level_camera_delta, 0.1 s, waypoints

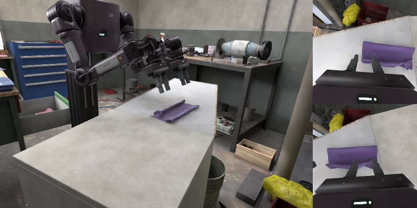R 47 234 848, 39 89 -23, -58 3 -82, 41. L 165 234 1003, 37 90 -22, -57 3 -82, 40. Base. Camera 1160, 1 34 94, 100 -4 0

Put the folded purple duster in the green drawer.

R499500500500500500500 L499500500501500501500 B505432495
